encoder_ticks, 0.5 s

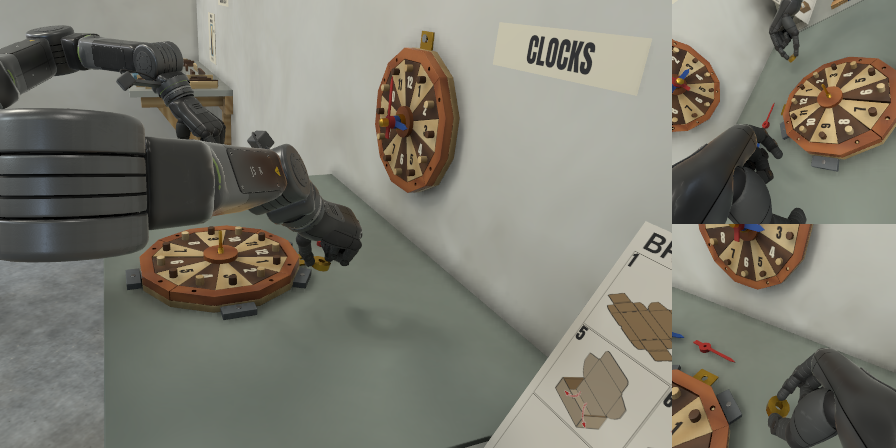R joints 115 52 -120 108 71 -32 74, 544 -151 85, 2 42 -91, 100 6 5, 9, tips 15 29 124, 15 61 125, 7 45 63, -10 42 56, -22 42 51. L joints 116 69 -103 123 97 -54 5, 415 200 123, 0 0 -100, -65 76 0, 42, tips 15 -8 118, 15 -86 119, 6 -43 74, -10 -41 66, -21 -39 60. Torso joints 247. Base. Camera 274 -843 455, 36 85 -39, 93 -37 5
3361,2636,686,3274,2854,1678,2886,9,15,29,124,15,61,125,7,45,63,-10,42,56,-22,42,51,3365,2831,870,3449,3152,1433,2102,42,15,-8,118,15,-86,119,6,-43,74,-10,-41,66,-21,-39,60,247,0,0,2048

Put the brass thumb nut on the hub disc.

3376,2542,709,3375,2995,1736,2700,0,16,36,122,17,50,122,6,45,63,-10,43,56,-21,42,51,3364,2831,870,3450,3151,1434,2102,42,15,-7,118,15,-86,119,6,-44,74,-10,-41,66,-21,-39,60,248,0,0,2048
